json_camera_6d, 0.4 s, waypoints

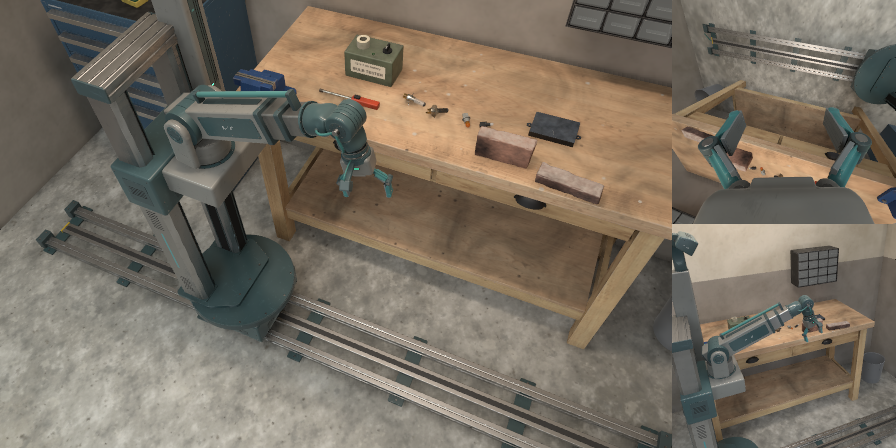R 80 -74 1371, 26 66 71, -93 -3 37, 96. Base. Camera 1291, -5 -60 -80
{"arm": {"position": [0.080, -0.074, 1.371], "rotation": [-0.262, 0.752, -0.606, -0.930, -0.029, 0.366], "gripper": 0.096}, "base": [0.000, 0.000, 0.000]}

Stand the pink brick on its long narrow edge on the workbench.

{"arm": {"position": [0.219, -0.147, 1.449], "rotation": [0.150, 0.674, -0.723, -0.940, 0.325, 0.108], "gripper": 0.096}, "base": [0.000, 0.000, 0.000]}
